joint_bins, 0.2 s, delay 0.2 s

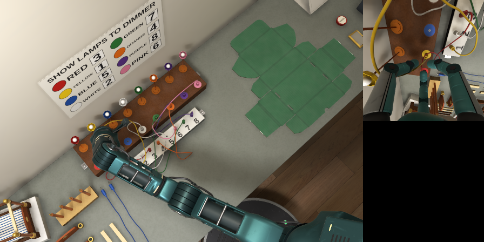R joints 3 59 51 -28 -76 -133, 716 -81 905, 10 0 -100, -65 76 -6, 22, tips 0 -21 153, 16 9 152, -16 9 153. Torso joints 588. Base. Camera 352 89 2211, 13 -27 -96, -91 -41 0

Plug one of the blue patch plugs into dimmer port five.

130 104 172 138 114 157 35 128 128 128 128 128 128 128 128 128 128 128 128 128
